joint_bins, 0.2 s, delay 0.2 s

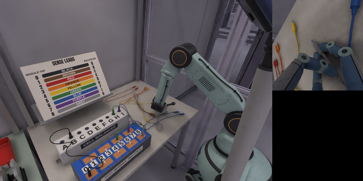R joints -10 42 122 -99 49 -10, 447 -106 17, 32 -69 -64, -26 59 -76, 21, tips 0 29 102, 12 6 146, -12 6 146. Torso joints 279. Base. Camera -48 664 742, 60 -59 -54, -68 -73 3

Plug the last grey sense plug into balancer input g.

128 128 128 128 128 128 10 128 128 128 129 129 129 128 129 129 128 128 128 128
